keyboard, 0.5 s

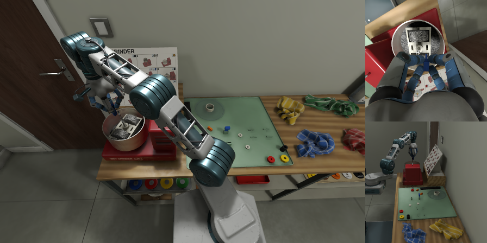R -312 487 463, 0 100 -1, -41 1 91, 19, tips 0 -18 157, 20 0 157, 0 20 157, -20 0 157. Base. Camera 774, 0 79 62, 100 0 0

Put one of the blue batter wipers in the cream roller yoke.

> a3 f60 q1 x15
